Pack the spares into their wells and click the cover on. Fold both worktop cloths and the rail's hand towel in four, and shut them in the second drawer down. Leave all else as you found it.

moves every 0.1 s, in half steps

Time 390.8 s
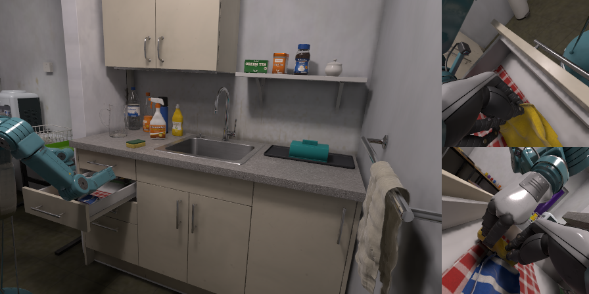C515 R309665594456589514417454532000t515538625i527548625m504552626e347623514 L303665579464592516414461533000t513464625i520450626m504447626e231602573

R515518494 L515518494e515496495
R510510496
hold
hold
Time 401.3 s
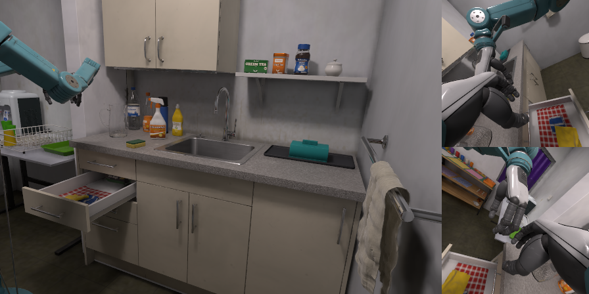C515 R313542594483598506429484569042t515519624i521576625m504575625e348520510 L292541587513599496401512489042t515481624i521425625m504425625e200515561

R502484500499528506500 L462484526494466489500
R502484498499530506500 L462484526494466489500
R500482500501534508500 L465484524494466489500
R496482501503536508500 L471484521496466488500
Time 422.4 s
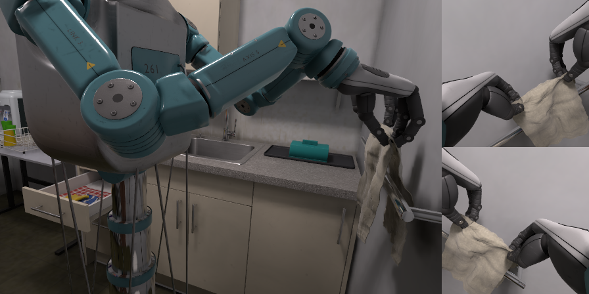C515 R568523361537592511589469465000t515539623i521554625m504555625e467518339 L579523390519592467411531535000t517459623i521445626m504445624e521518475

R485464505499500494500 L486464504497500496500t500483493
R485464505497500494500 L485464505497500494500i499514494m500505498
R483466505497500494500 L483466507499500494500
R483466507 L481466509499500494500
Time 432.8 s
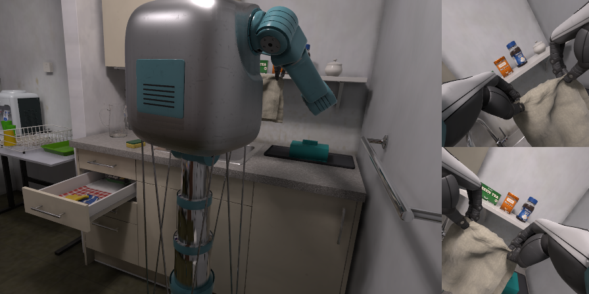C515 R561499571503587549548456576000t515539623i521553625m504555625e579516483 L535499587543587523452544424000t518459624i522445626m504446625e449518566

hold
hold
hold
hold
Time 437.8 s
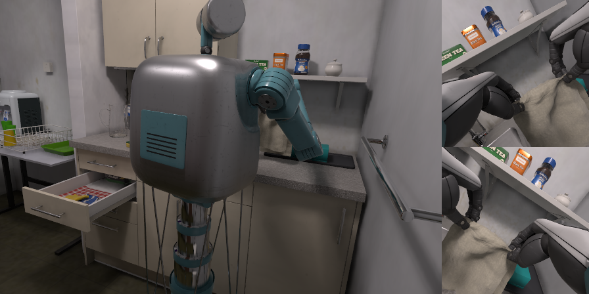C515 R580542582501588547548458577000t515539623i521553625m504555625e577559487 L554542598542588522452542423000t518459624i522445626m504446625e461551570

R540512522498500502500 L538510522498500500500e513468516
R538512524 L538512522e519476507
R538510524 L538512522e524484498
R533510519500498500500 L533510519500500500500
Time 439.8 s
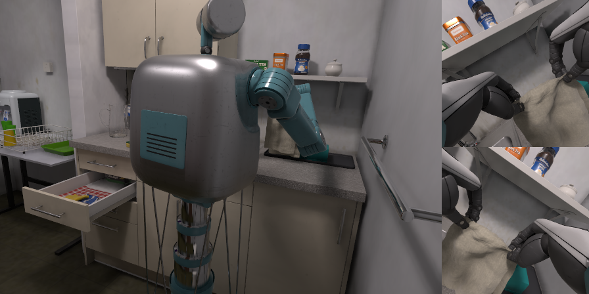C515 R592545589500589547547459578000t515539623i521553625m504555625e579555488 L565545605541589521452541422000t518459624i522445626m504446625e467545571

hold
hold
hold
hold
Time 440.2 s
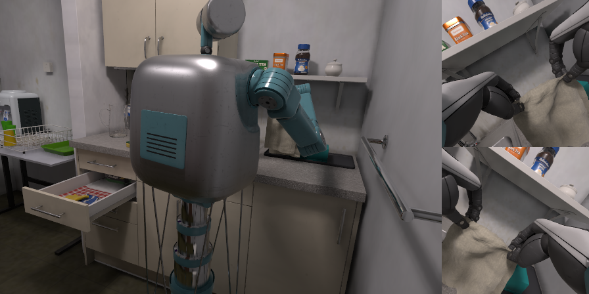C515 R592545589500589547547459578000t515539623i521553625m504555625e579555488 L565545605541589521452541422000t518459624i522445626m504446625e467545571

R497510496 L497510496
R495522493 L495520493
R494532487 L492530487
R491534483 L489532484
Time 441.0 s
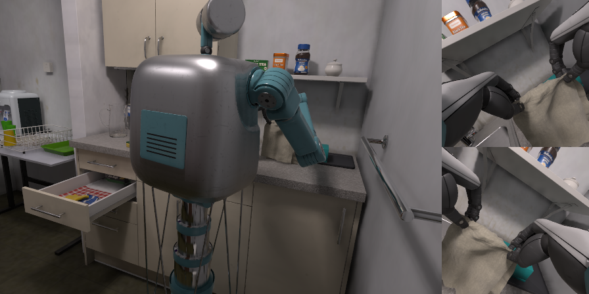C515 R587556582500589546548460578000t515539623i521553625m504555625e577563481 L561556598541589521452540422000t518459624i522445626m504446625e462553568

R483524472 L483524472
R483524472498500502500 L483524472498500500500
R484524474 L484524474e483516495
R486524474 L484526474
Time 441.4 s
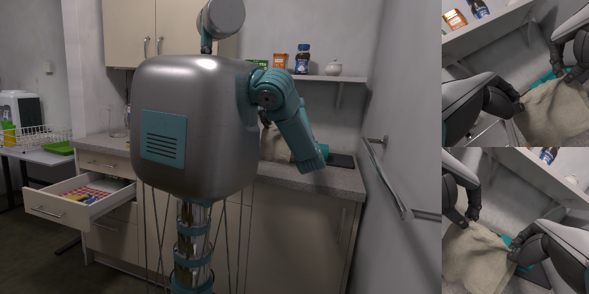C515 R584561576499589545549461578000t515539623i521553625m504555625e575567475 L557561592541589520452540422000t518459624i522445626m504446625e459557566

R486520478 L486522478
R489516482 L489516482
R494510489 L494508489498500502500
R497504496498498500500
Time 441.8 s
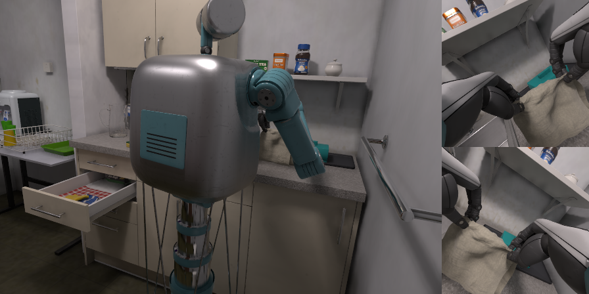C515 R582564573499589545548461578000t515539623i521553625m504555625e574570470 L555564589540589520452539421000t518459624i522445626m504446625e456560565

hold
hold
hold
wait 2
R497510492 L495510493
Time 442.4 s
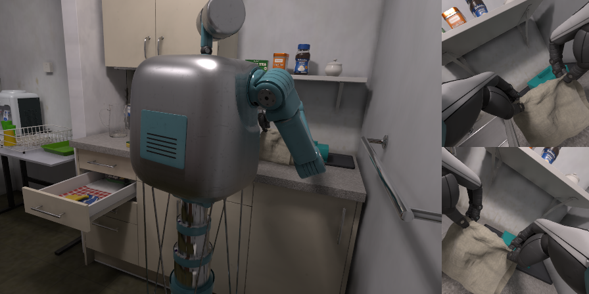C515 R582564573499589545548461579000t515539623i521553625m504555625e574570470 L555564589540590519452539421000t518459624i522445626m504446625e457560565

R491518483 L489520484
R486526476 L486528476
R484528474 L486530474
R483530472 L484532474
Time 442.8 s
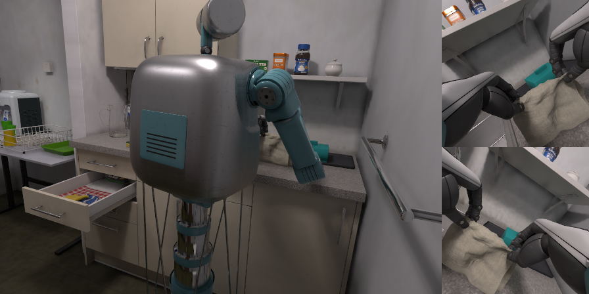C515 R579570568499589545548461579000t515539623i521553625m504555625e572573465 L552570584540590519452539421000t518459624i522445626m504446625e454564562

R483530472498500500500 L483532472
R485532472 L483532472
R486532474498500502500 L484530474498498500500
R484530474 L484532474e482514489
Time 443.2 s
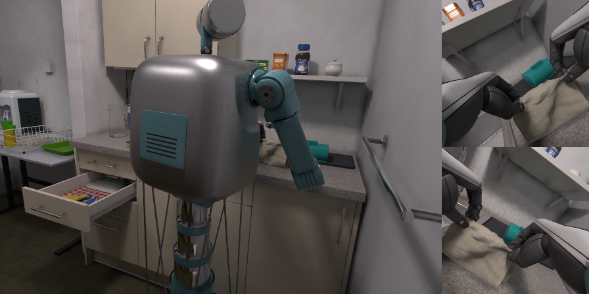C515 R575577562498590544548462579000t515539623i521553625m504555625e570576458 L549577578540590519452538421000t518459624i522445626m504446625e449568558

R483530472 L484532474
R483530472498500500500 L484530474498500500500
R483530472 L483530472
R485530472498500500500 L483530472498500502500
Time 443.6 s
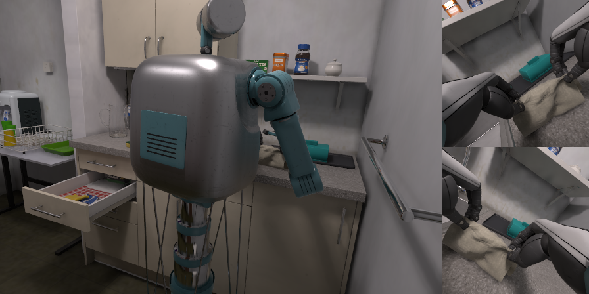C515 R572583556498590543548463579000t515539623i521553625m504555625e566578450 L545583573540590518452537420000t518459624i522445626m504446625e445571555

R483530472496500503500 L485532472
R484530474 L485530472498500502500
R484530474 L484530474
R483530472498500500500 L484530474498500500500
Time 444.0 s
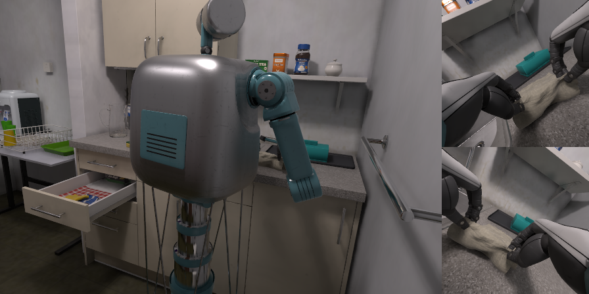C515 R568590551497591542549465580000t515539623i521553625m504555625e563579443 L542590567539591517452536420000t518459624i522445626m504446625e442574551

R483530472e490500465 L483532472
R483530472 L483530472498500500500
R483530472 L483528472e482508489
R486526476 L486526476
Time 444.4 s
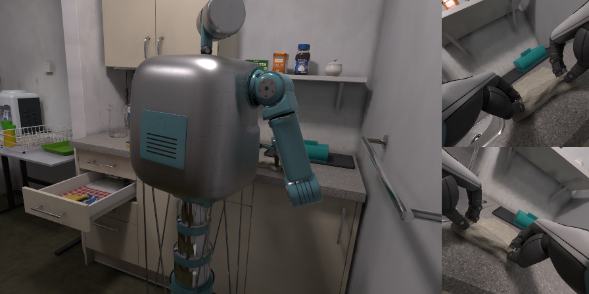C515 R564596545497591541549465580000t515539623i521553625m504555625e560580435 L538596561538591516452535420000t518459624i522445626m504446625e438577548

R489520482 L489520482
R494510489 L494512489
hold
R500500500
hold
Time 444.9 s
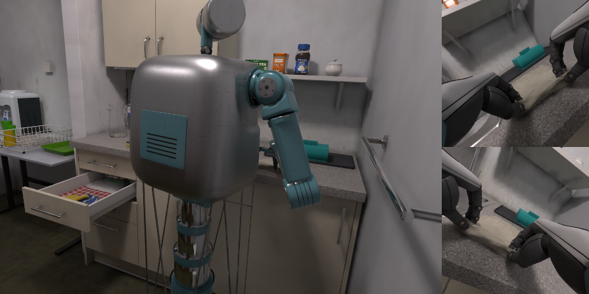C515 R563598543497591541549465580000t515539623i521553625m504555625e558580432 L537598559538591516452535420000t518459624i522445626m504446625e436578546

hold
Rt501511496i499493497m501498499 Lt499490495i498508496m500501498
Rt500498500i500505500m500506500 Lt498503499i499497499m500493500
Rt500488501i500513500m500512500 Lt497513501i499489500m500488501
Rt500486501i500513500m500512500 Lt497515501i500488500m500488501
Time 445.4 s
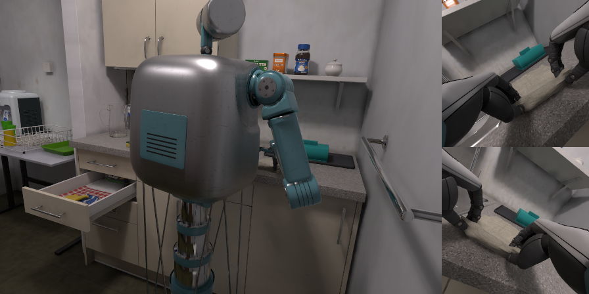C515 R563598543497591541549465580014t515533624i521562625m504563625e558580432 L537598559538591516452535420014t516466624i521438625m504437625e436578546

Rm500507500 Lt498512501i500490500
Rt500496500 Lt499505500i500496500m500498500
Li500499500
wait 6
L498498498
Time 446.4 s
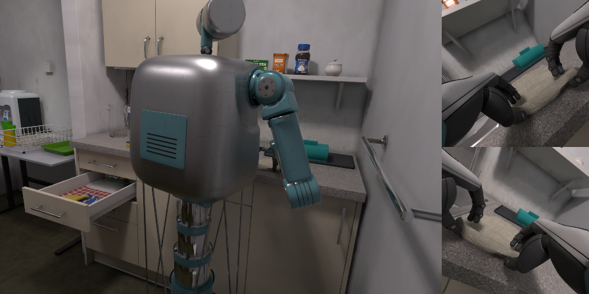C515 R563598543497591541549465580026t515526624i521568625m504567625e558580432 L537598559538591516452535420027t515474624i521432625m504433625e436578546

R499488496 L495488497
R501474492 L491474497500502500500
R505460493498496500500 L488460502500506502500
R508454501496490499500 L490454512501510506500
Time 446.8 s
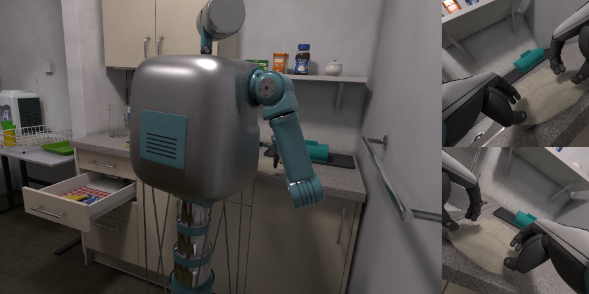C515 R564592541496591540547466581026t515526624i521568625m504567625e560579432 L535592559538591515449535421027t515474624i521432625m504433625e435577548

R512466522491482495500 L501468530502518510500
R517486544489474494500 L514486548500526514500
R519496556487470492500 L519496556501532516500e503454566
R519498558487472492500 L521496555501532516500e504448564
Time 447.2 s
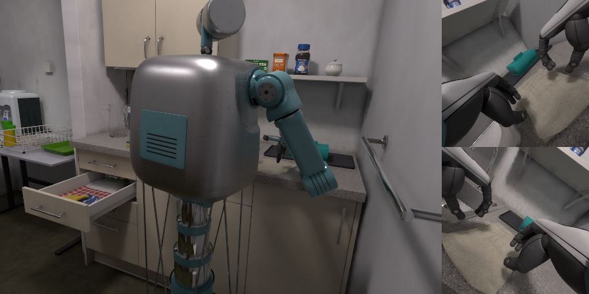C515 R567589549495594533532471590026t515526624i521568625m504567625e573574443 L537589567532594510434530431027t515474624i521432625m504433625e436570559

R517498556487472492500 L519496556501532516500e507450558
R517498554489472492500 L519496556500532514500e510450551
R519498556489470494500 L521498555500530514500e514450546
R517496556487470494500 L521498555502530514500
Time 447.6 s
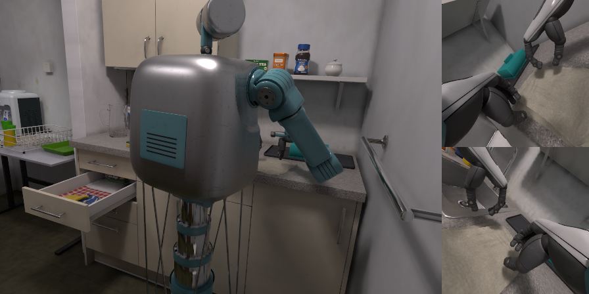C515 R571588562494598521508480598026t515526624i521568625m504567625e582568457 L542588580521598504415521451027t515474624i521432625m504433625e438559570

R517496556487472494500 L521498553501532516500
R517496556489472492500 L519496554501532516500
R517498554489472492500 L520496551500530514500
R514498550489474494500 L518498548500528512500
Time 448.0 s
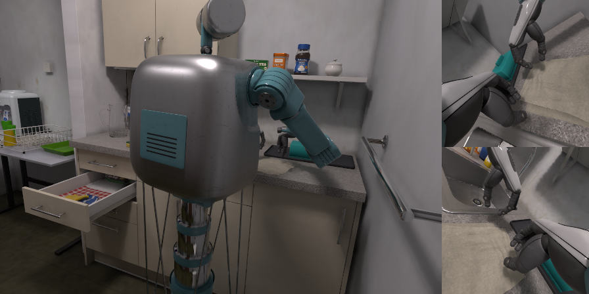C515 R575588573496599510486489598026t515526624i521568625m504567625e585560473 L546588591511599501405511472027t515474624i521432625m504433625e444549577

R512498539491480495500 L514498538502522510500
R508498527495486497500 L510498527501516508500
R504500514497494496500
R501500504
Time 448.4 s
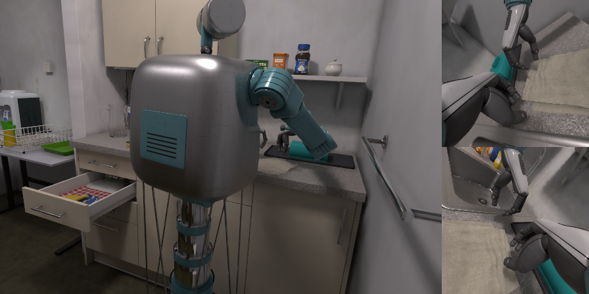C515 R576588578498600506478494597026t515526624i521568625m504567625e585555482 L548588596506600501402506481027t515474624i521432625m504433625e450544578

L500500500
hold
L500500500
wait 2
R508502499500506500500 L508504499500494500500
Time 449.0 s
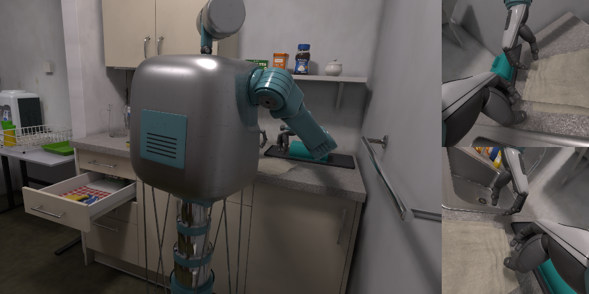C515 R576588578498600506478493597026t515526624i521568625m504567625e585555482 L548587596506600501402507481027t515474624i521432625m504433625e450544578

R516506497500514500500 L518508497500486500500
R524510498498522500500 L528512496500480502500
R530514497498528500500 L534514495500474502500
R532516497498530500500 L538514494498470502500
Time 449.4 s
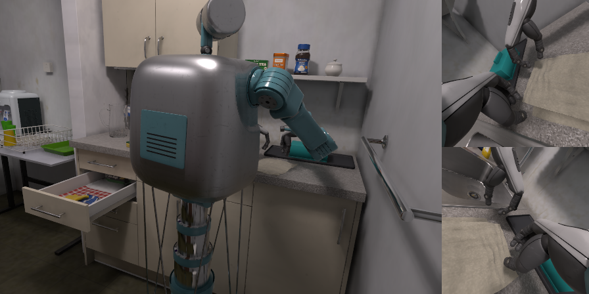C515 R580589578499600506490494599026t515526624i521568625m504567625e585556480 L552589595505600502405506470027t515474624i521432625m504433625e456545576

R532516495498532500500 L538514494498468502500
R534514497498532500500 L538514494500468502500
R534516497498532500500 L538516494500470502500
R528524498498528498500 L534526495500474502500
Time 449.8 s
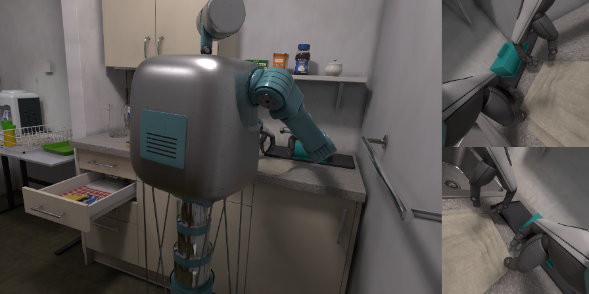C515 R588593576499600504516496599026t515526624i521568625m504567625e584557479 L561593594503600502416503447027t515474624i521432625m504433625e466546571

R522532498498522498500 L528532496500478500500
R512532498498512500500 L516532497500488500500
R506526499500504500500 L504526499
R500514500 L500516500
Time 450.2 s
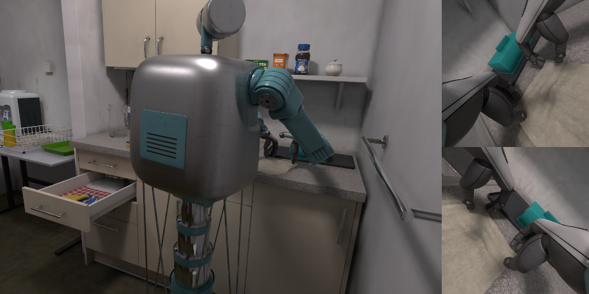C515 R592599576500600503526497596026t515526624i521568625m504567625e582559479 L564599594502600502421503438027t515474624i521432625m504433625e472547566

R498506500
hold
hold
R499504496 L498504500500498500500
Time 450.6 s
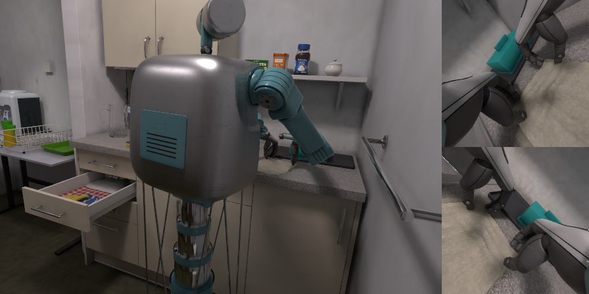C515 R591600576500600503526497596026t515526624i521568625m504567625e582560479 L564600593502600502421503438027t515474624i521432625m504433625e472547566

R497508494 L498508500
R497510492 L500510498
R499508494 L500508500
R499506496 L500504500500498500500
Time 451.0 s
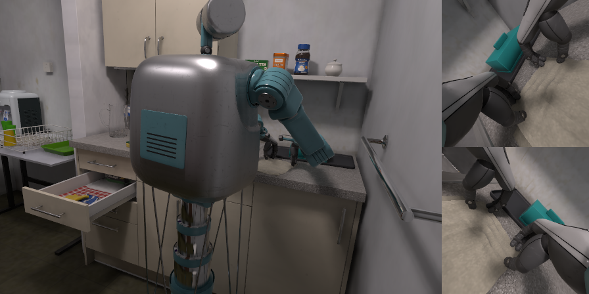C515 R591602575500600503526497596026t515526624i521568625m504567625e582561478 L564602593502600502422503438027t515474624i521432625m504433625e472548565

R500502498
hold
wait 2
R500502500 L500502500
R500504500 L500504500
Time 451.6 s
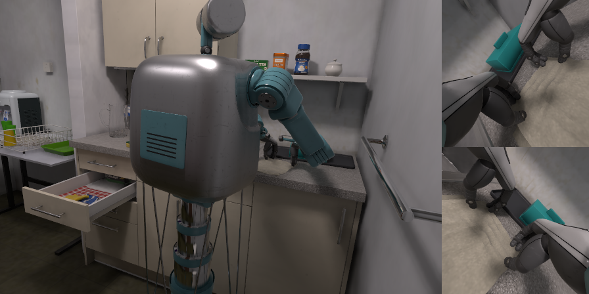C515 R591602575500600503526497596026t515526624i521568625m504567625e582561477 L564602593502600502422503437027t515474624i521432625m504433625e472548565

R500506500 L500506500
R500506500 L500506500
R500506500 L500506500
R500508500 L500508500t501499501
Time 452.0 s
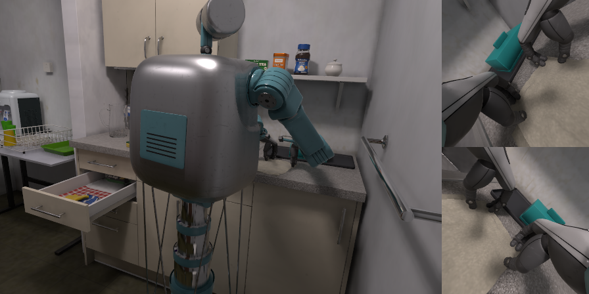C515 R591603575500600503526497596026t515526624i521568625m504567625e581561477 L564603593502600502422503437027t514474624i521432625m504433625e472548565

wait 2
L500508502
hold
Rt500502500i500498500m500498500 Lt501496500i500502500m500502500
Rt500505500i500495500m500496500 Lt501494500i500504500m500505500
Rm500496500 Lt501494500
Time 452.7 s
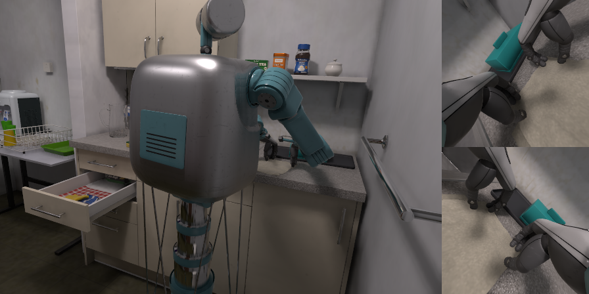C515 R591603574500600503526497596023t515528624i521566625m504566625e581561477 L564603593502600502422503437022t514472625i521434625m504435625e473548565

Ri500495500m500496500 Lt501494500i500504500m500505500
Rt500503500i500495500m500496500 Lt501495500i500504500m500505500
Rt500503500i500495500m500496500 Lt500495500i500504500m500505500
Rt500503500i500495500m500496500 L498506502t500495500i500504500m500505500
